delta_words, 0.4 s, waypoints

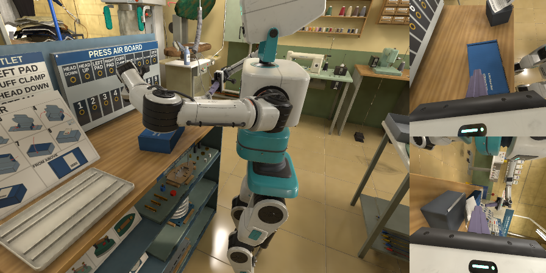R 44 388 1211, -38 22 -90, -9 -98 -20, 0. L -219 383 862, 10 82 56, 98 0 -19, 0. Base. Camera 525, 1 49 87, 100 -3 0

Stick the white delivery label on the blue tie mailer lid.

R left 75 up 16 near 50 tipaway 1 ccw 13 tipright 2 L tipaway 0 B500500500
